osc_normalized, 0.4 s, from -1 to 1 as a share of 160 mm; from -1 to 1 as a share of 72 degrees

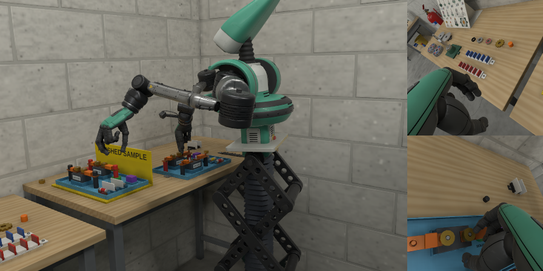R 349 -46 90, -6 8 -100, 60 -79 -10, 23, tips 15 21 124, 14 75 126, 6 44 74, -10 40 66, -21 39 60. L 313 500 222, 0 0 -100, -71 -71 1, 36, tips 15 -21 125, 23 -72 126, 7 -72 126, -10 -40 66, -22 -39 59. Base. Camera -406 1478 502, 38 -90 -20, -92 -38 -3

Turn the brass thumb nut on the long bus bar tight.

[0.000, -0.034, 0.008, 0.001, 0.005, 0.690, 0.53, 0.000, 0.000, 0.000, 0.007, -0.008, 0.000, 0.000, 0.000, 0.000, 0.000, 0.000, 0.000, 0.000, 0.000, 0.000, 0.000, 0.000, 0.000, 0.000, 0.000, 0.000, 0.25, 0.000, 0.000, 0.000, 0.000, 0.000, 0.000, 0.000, 0.000, 0.000, 0.000, 0.000, 0.000, 0.000, 0.000, 0.000, 0.000, 0.000, 0.000]
